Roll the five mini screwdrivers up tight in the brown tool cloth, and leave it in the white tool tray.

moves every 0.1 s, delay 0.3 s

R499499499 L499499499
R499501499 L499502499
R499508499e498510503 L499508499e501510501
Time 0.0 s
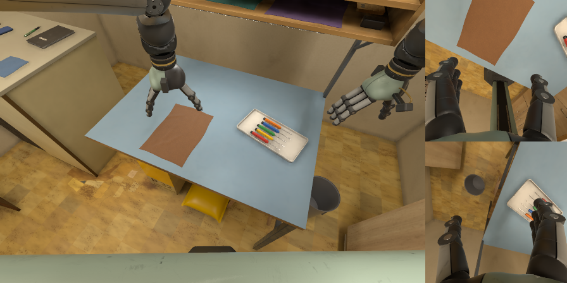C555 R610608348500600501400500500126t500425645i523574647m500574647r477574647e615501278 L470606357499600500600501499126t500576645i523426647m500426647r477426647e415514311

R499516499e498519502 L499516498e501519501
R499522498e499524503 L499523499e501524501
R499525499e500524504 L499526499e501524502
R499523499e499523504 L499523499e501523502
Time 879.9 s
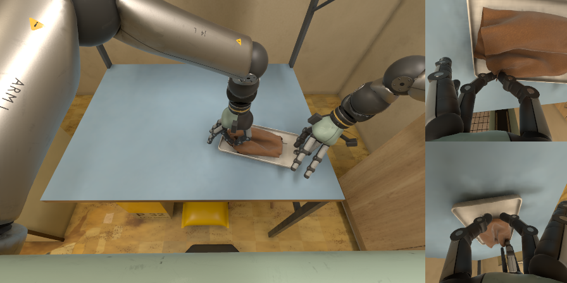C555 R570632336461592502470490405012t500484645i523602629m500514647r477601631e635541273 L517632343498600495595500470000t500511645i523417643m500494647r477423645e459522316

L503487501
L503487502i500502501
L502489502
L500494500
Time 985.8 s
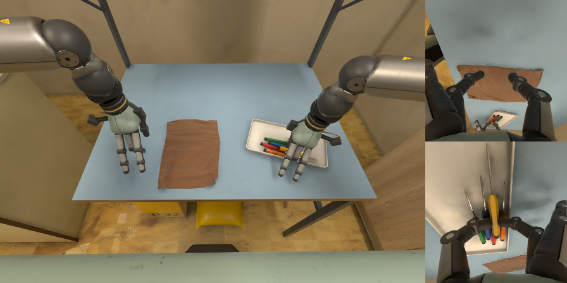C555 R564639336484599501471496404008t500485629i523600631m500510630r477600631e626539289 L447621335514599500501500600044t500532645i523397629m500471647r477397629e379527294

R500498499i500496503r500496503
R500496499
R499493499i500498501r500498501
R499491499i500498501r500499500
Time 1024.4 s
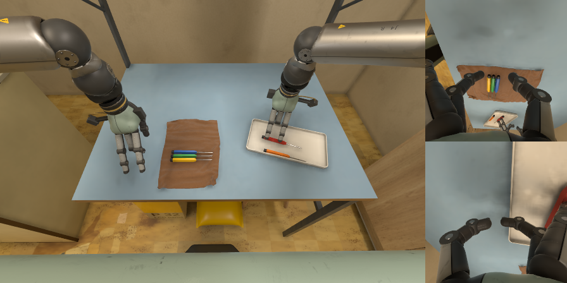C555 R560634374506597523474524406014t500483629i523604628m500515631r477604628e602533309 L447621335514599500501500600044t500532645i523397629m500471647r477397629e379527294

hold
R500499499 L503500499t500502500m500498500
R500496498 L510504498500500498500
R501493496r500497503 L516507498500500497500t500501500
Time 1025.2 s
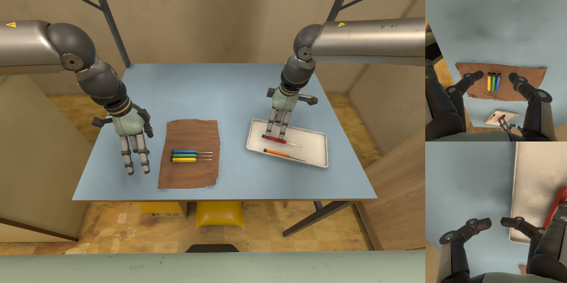C555 R560633374506597523476524406014t500483629i523604628m500515631r477601630e602532308 L451623335516599500501500600046t500533645i523397629m500469647r477397629e381528296

R512499469490504504500r500502498e512497491 L517508498501500496500
R511501471491504503500e511499492 L514508498
R509504474493502502500 L511508498500499499500
R508508477494502502500 L509507499
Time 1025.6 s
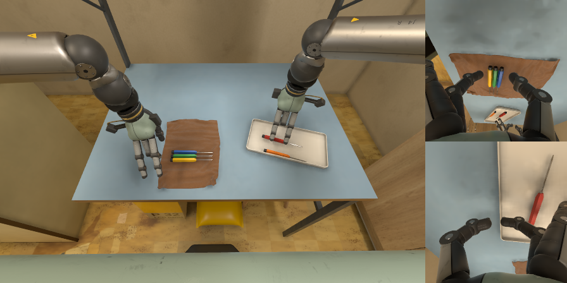C555 R563630366504599515473515405014t500483629i523603629m500515631r477601631e607531305 L459627334522598499501500600047t500533645i523397629m500469647r477397629e383531299

R508510477494502502500 L507507499
R508510477495502501500 L506506499
R507509478495501501500
R506507481496501501500
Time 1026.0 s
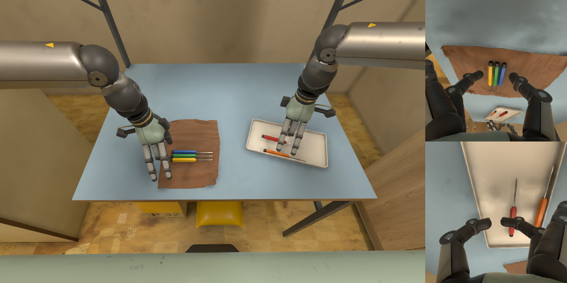C555 R567633355500600504468504405014t500483629i523603629m500515631r477601631e612531301 L464631333524597500500500600047t500533645i523397629m500469647r477397629e385534302

R503504488498501501500
R501501496
hold
hold
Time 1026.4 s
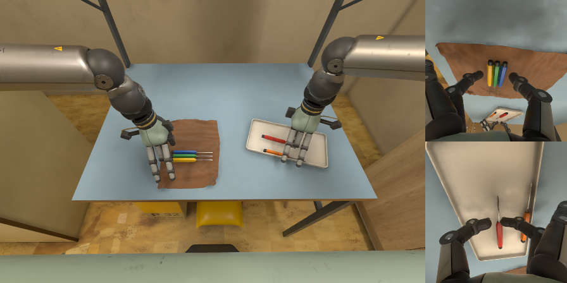C555 R570637346498600496466496406014t500483629i523603629m500515631r477601631e616534298 L466632333524597500500500600047t500533645i523397629m500469647r477397629e386535303

L500500499
hold
hold
L499500499
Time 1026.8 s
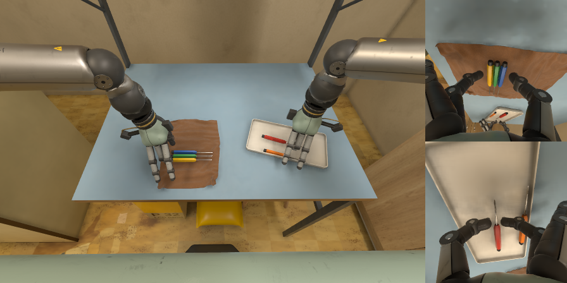C555 R570637345498600496466495406014t500483629i523603629m500515631r477601631e617535298 L466632333524597500500500600047t500533645i523397629m500469647r477397629e386535303

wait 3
R499500499
R498503499499500500500
R497504499
R498504499
R499504499
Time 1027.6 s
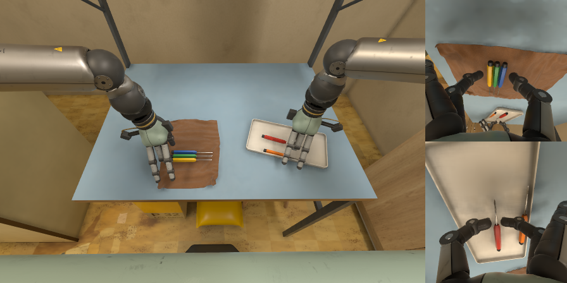C555 R570638345498600496466495406014t500483629i523603629m500515631r477601631e617535298 L466633333524597500500500600047t500533645i523397629m500469647r477397629e386535303

R500505499
R500505499
R500505499
R500505499
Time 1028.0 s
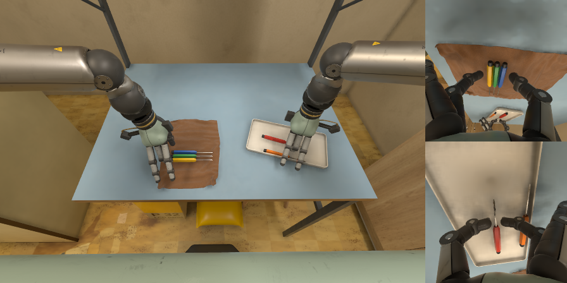C555 R569639345498600495466494406014t500483629i523603629m500515631r477601631e616536299 L466633333524597500500500600047t500533645i523397629m500469647r477397629e386535303

hold
R500499499
hold
hold
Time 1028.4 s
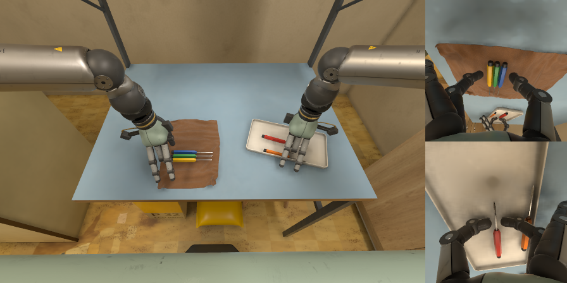C555 R570642345498600495466495406014t500483629i523603629m500515631r477601631e616537299 L466633333524597500500500600047t500533645i523397629m500469647r477397629e386535303

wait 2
Rt500500501
Rm500499500r500502498
Rt500504501m500495500
Rt500505500
Rm500495500
Rt500504500m500495500
Rt500504500m500495500
Rm500495500
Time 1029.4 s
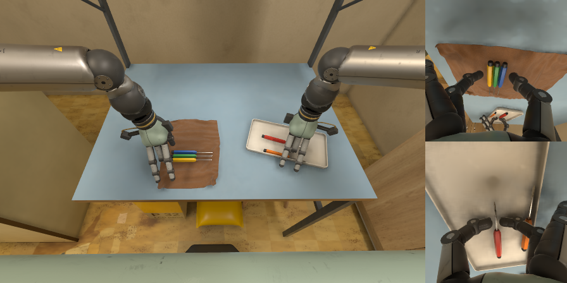C555 R570642345498600495466495406011t500485629i523603629m500513631r477600631e616537299 L466633333524597500500500600047t500533645i523397629m500469647r477397629e386535303

Rt500504500
Rt500500499m500497498r500502498
Rt500502498i500497503m500495496r500499501
Rt500501498i500493506r500496503
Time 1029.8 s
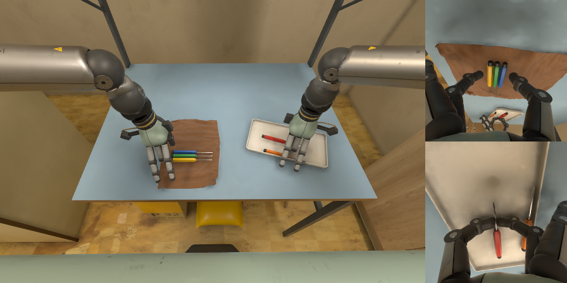C555 R570642345498600495466495406000t500490629i523603629m500507631r477600631e616537299 L466633333524597500500500600047t500533645i523397629m500469647r477397629e386535303

Rt500503498i500492506m500494497r500494504
Ri500493506r500494504
Ri500494504m500495498r500493505
Ri500493504r500493504
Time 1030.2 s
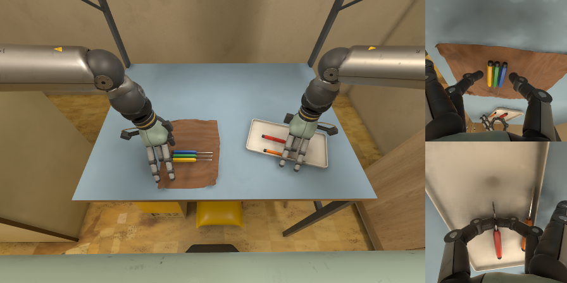C555 R570642345498600495466495406000t500490629i523600631m500506630r477599633e616537299 L466633333524597500500500600047t500533645i523397629m500469647r477397629e386535303

Ri500495503r500493504
R499497499i500494504r500494504 L501501499
R499493499i500493504r500495503 L502503499
R499489499 L503504500
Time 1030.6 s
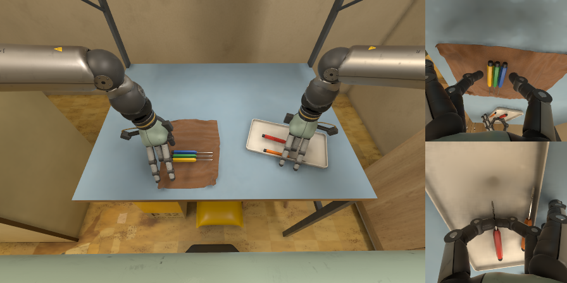C555 R570642345498600495466495406000t500490628i523591638m500504630r477591638e616537299 L466633333524597500500500600047t500533645i523397629m500469647r477397629e386535303

R498487498500499499500t500503499i500497501 L503504500
R493485498500497499500i500498501r500498501 L502504499
R487484497499494500500 L501504499
R478486495498489500500 L500503499
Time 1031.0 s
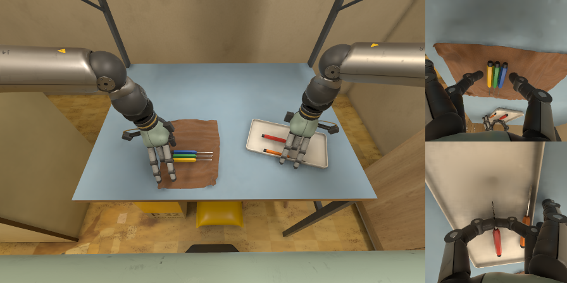C555 R569640345498600495466495406000t500491628i523584642m500504630r477584642e616536299 L466634333524597500500500600047t500533645i523397629m500469647r477397629e387536304

R468490494498485500500 L500502499
R460493492499487500500 L500502499
R456497489499492500500e473496518 L500503499
R454500487500495501500e471498518 L500503499
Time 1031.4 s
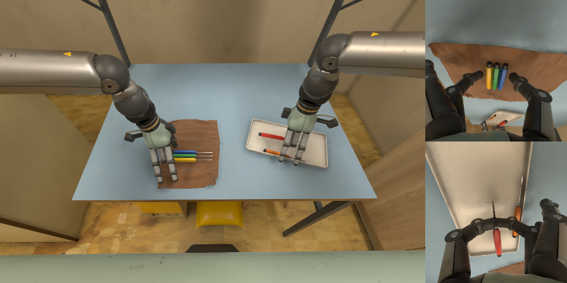C555 R564634344499600494475494403000t500491628i523582643m500504630r477582643e613533301 L467636334524597500500500600047t500533645i523397629m500469647r477397629e388537305

R454501487500496501500 L500502499
R454501487500496500500 L500502499
R454500487499496500500 L500503499
R454500487499496501500
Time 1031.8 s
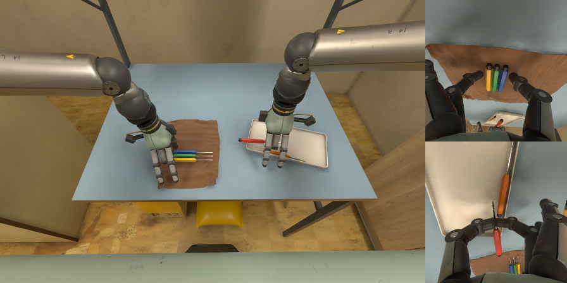C555 R545633340500600492489492401000t500491628i523582643m500504630r477582643e602531308 L467637334524597500500500600047t500533645i523397629m500469647r477397629e388538305

R455500488500497501500
R458500490500497500500e464500511 L500499499
R461501492500497500500
R464502495
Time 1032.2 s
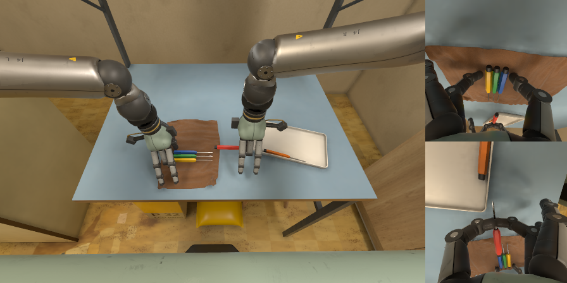C555 R525633335500600491495491401000t500491628i523582643m500504630r477582643e588532316 L467639334524597500500500600047t500533645i523397629m500469647r477397629e388538305

R468502497
R471502499
R471502499
R476502499
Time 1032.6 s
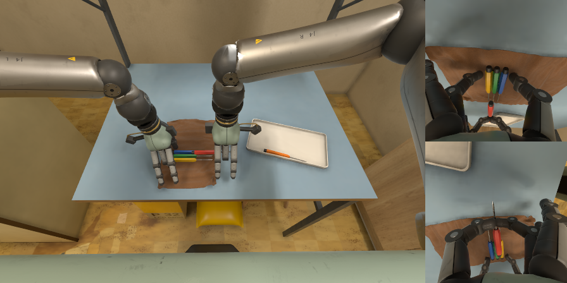C555 R507634332501600491499491400000t500491628i523582643m500504630r477582643e573533320 L467638334524597500500500600047t500533645i523397629m500469647r477397629e388538305

R483502499
R488503499
R492503499
R495502499
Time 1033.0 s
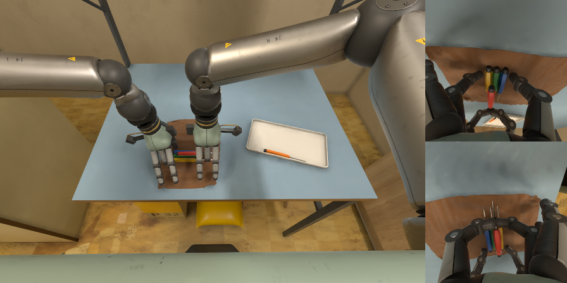C555 R495635332501600491499491400000t500491628i523582643m500504630r477582643e561535321 L467638334524597500500500600047t500533645i523397629m500469647r477397629e389538305

hold
hold
hold
hold
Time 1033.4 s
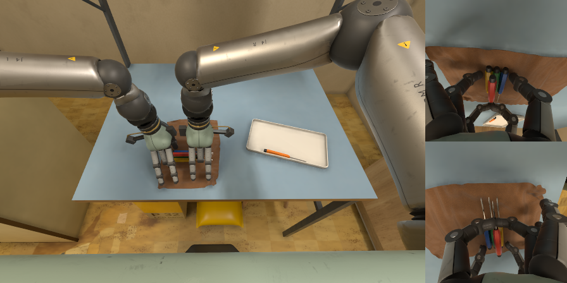C555 R491636332501600491499491400000t500491628i523582643m500504630r477582643e557536322 L467638334524597500500500600047t500533645i523397629m500469647r477397629e388538305

L501499499
R502499499
L502499499
hold
L501499499
hold
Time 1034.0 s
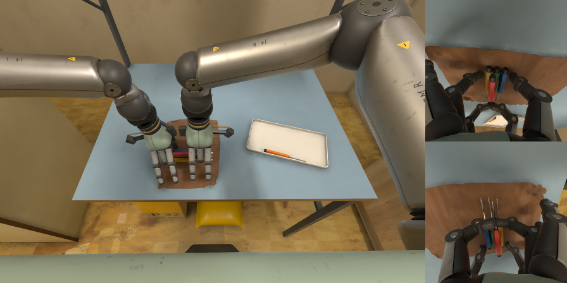C555 R491637332500600491499491400000t500491628i523582643m500504630r477582643e557536322 L467638334524597500500500600047t500533645i523397629m500469647r477397629e388538305

hold
R502501499 L501499500
R502503499
R502503498 L501499500
R501502498 L501499500
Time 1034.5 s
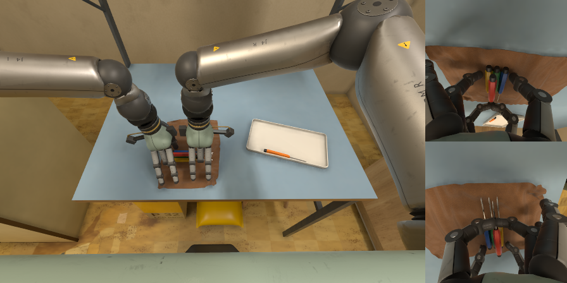C555 R491637332500600491499491400000t500491628i523582643m500504630r477582643e557536322 L468638334524597500500500600047t500533645i523397629m500469647r477397629e389538305

hold
R501500499
hold
hold
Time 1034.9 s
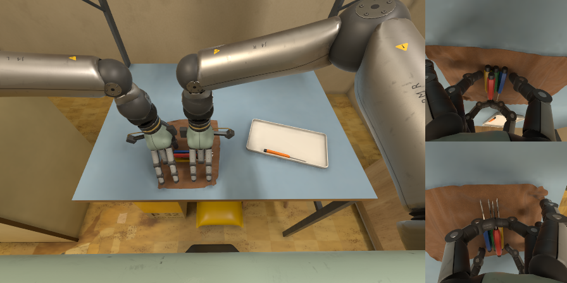C555 R491638332500600491499491400000t500491628i523582643m500504630r477582643e557537322 L468638334524597500500500600047t500533645i523397629m500469647r477397629e389538305

R501500499500500499500
hold
R500500499500500499500
hold
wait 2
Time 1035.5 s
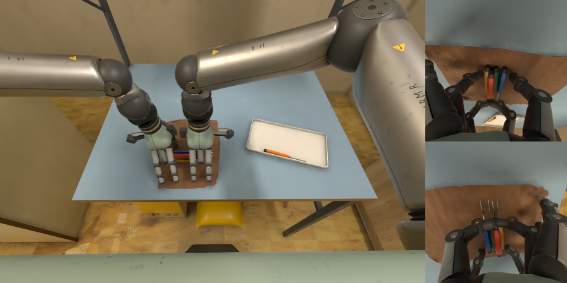C555 R491638332501600491499491400000t500491628i523582643m500504630r477582643e556537322 L468638334524597500500500600047t500533645i523397629m500469647r477397629e389538305

Rt500501499m500498499
Rt500499500m500499500
R501499499m500501500
Rt500499500
Rt500499500m500502500
Rt500498500m500502500
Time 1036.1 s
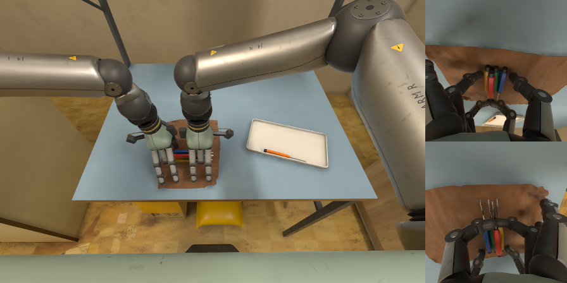C555 R491639332502600491499491400000t500491628i523582643m500504630r477582643e556537322 L468638334524597500500500600047t500533645i523397629m500469647r477397629e389538305

Rt500495500i500501499m500506500r500501499
Rt500492500i500511494m500509500r500511494
Rt500494500i500515491r500514492
Rt500497500i500515490r500513491
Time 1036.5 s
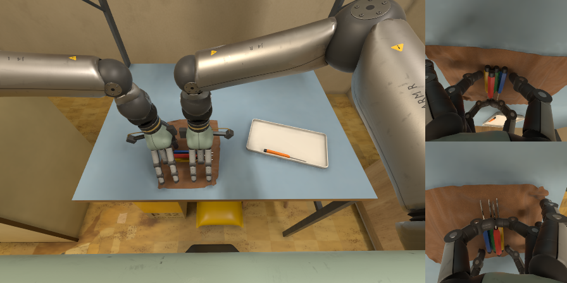C555 R491639332502600491499491400000t500490629i523582643m500506630r477582643e556537322 L468638334524597500500500600047t500533645i523397629m500469647r477397629e389538305

Ri500509493r500507494
Ri500507494r500504497
R501499499r500505496
R501498499i500504497
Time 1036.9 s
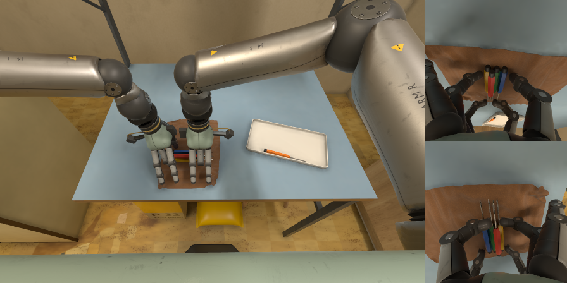C555 R491638332502600491499491400012t500484629i523595636m500514630r477595636e556537322 L468638334524597500500500600047t500533645i523397629m500469647r477397629e389538305

R501497500
Rr500504496
R501498500
R501498499r500504496
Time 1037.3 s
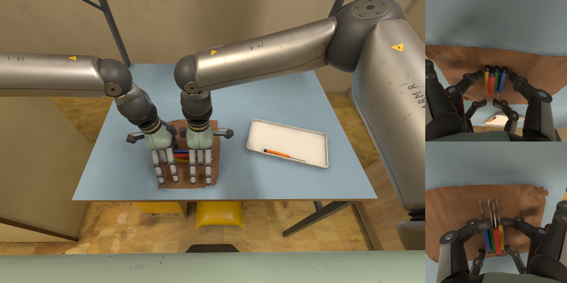C555 R491638332502600491499491400013t500484628i523602630m500515630r477597634e556537322 L468638334524597500500500600047t500533645i523397629m500469647r477397629e389538305

R501496500r500502498
R501494500
R502492500
R504490500r500503498
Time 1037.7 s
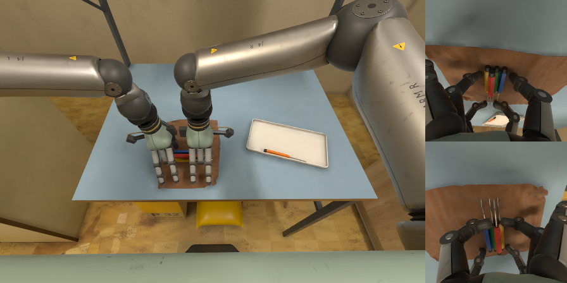C555 R491638332502600491499491400013t500484629i523602630m500515630r477598634e556537322 L468638334524597500500500600047t500533645i523397629m500469647r477397629e389538305

R508487501501501500500
R514484503502502500500r500504497e511484497
R519483506503503500500r500505496e514475494
R524482508504503500500e518476493
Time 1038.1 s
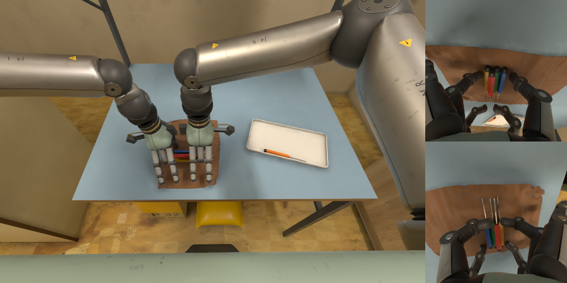C555 R492635332502600491499491400013t500484629i523602630m500515630r477596635e557535322 L468638334524597500500500600047t500533645i523397629m500469647r477397629e389538305

R530485510505504500500e525485494
R538491512506505499500e531491494
R544495514506506499500e535495493
R546497515506506500500e536498492
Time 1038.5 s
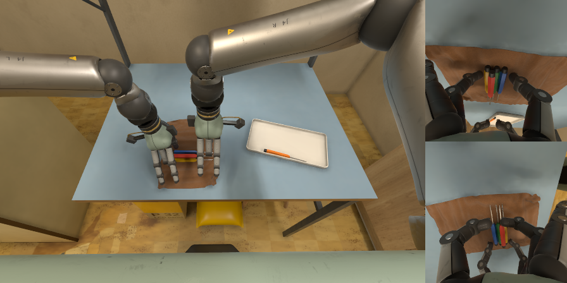C555 R499627335502600496495496400013t500484629i523602630m500515630r477601630e564526319 L468638334524597500500500600047t500533645i523397629m500469647r477397629e389538305

R547498516506506500500e537498490
R547499516506506499500
R548499515506505499500
R547498515506505499500
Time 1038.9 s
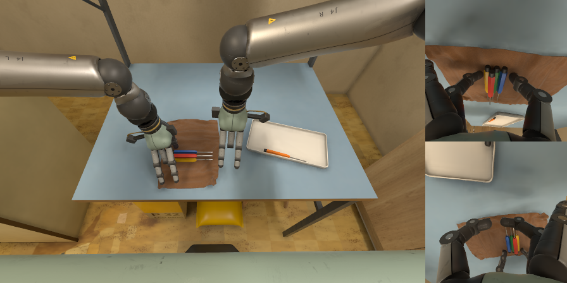C555 R517625341503600504486505401013t500484629i523602630m500515630r477603629e579523316 L468638334524597500500500600047t500533645i523397629m500469647r477397629e389538305

R547499516507506499500
R546499516507506499500
R542502514506505499500
R533506511504504499500
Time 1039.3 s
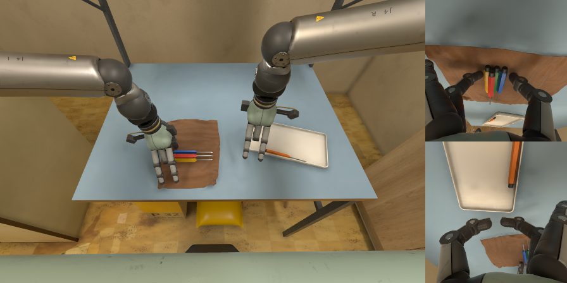C555 R538624349504599513478513403013t500484629i523602630m500515630r477603629e595523310 L468638334524597500500500600047t500533645i523397629m500469647r477397629e389538305

R526509508503503499500
R523510507503502500500
R517509505502502500500
R508504502 L500499499
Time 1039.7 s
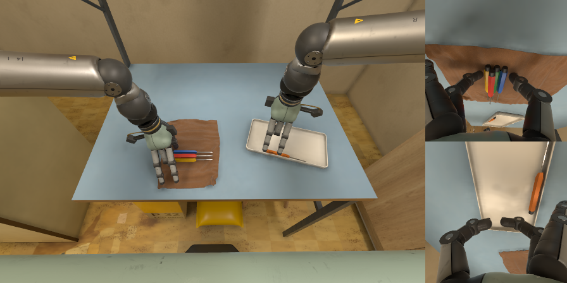C555 R554625355506598520472521406013t500484629i523602630m500515630r477603629e607525303 L467638334524597500500500600047t500533645i523397629m500469647r477397629e388538305

hold
hold
hold
hold
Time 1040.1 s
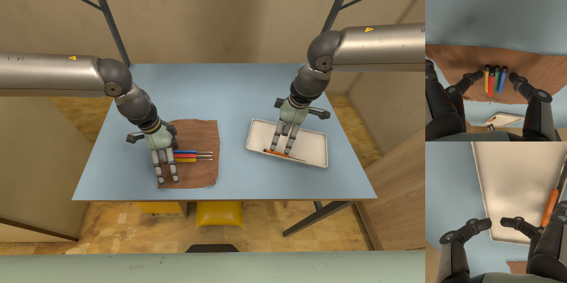C555 R562629358507597523469524408013t500484629i523602630m500515630r477603629e611528301 L467638334524597500500500600047t500533645i523397629m500469647r477397629e388538305

R499499499
hold
R499499499
hold
hold
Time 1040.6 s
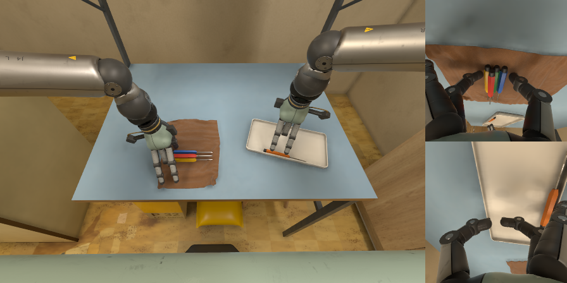C555 R562629358507597523469524408013t500484629i523602630m500515630r477603629e611528301 L467638334524597500500500600047t500533645i523397629m500469647r477397629e388538305

hold
R500501500
R500503500
R500505500
R500505500
R500504499
R500504499
